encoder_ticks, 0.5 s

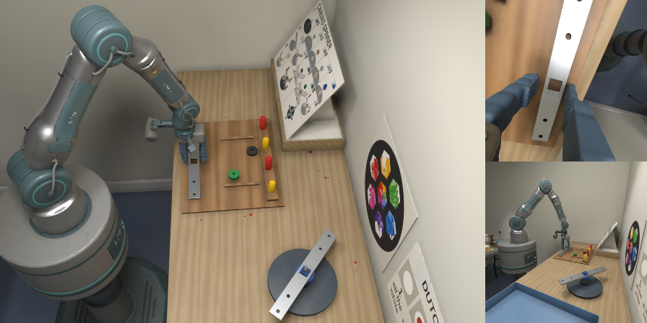R joints -38 34 124 3 24 -60, 365 266 40, -5 -1 -100, -100 -8 5, 47. Torso joints 263. Base. Camera 547 -657 1260, 0 60 -80, 100 0 0
1619,2436,3460,2087,2326,1367,47,263,0,0,2048

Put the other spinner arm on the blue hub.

1620,2455,3459,2101,2305,1352,47,263,0,0,2048
